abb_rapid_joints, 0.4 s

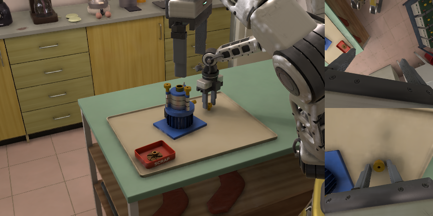R joints 92 63 -116 70 -80 68 32, 471 -473 35, 0 0 -100, -44 -90 0, 39. L joints -10 145 48 81 -34 115 -145, 321 244 530, 0 0 -100, 0 100 0, 110. Torso joints 439. Base. Camera 110 899 804, 34 -81 -49, -93 -37 -3
T_ROB_R: MoveAbsJ [92.3,62.8,-116.1,70.4,-80.4,67.8,31.7], vmax, fine, tool0;
T_ROB_R: g_MoveTo 38.6;
T_ROB_L: MoveAbsJ [-9.7,145.4,47.8,80.8,-33.5,115.3,-145.5], vmax, fine, tool0;
T_ROB_L: g_MoveTo 110.0;
Set_torso [438.9];
Set_base [0.0,0.0,0.0];

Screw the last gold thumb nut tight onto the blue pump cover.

T_ROB_R: MoveAbsJ [92.2,62.7,-116.1,70.3,-80.4,67.8,31.6], vmax, fine, tool0;
T_ROB_R: g_MoveTo 16.0;
Set_base [0.1,-0.1,0.0];
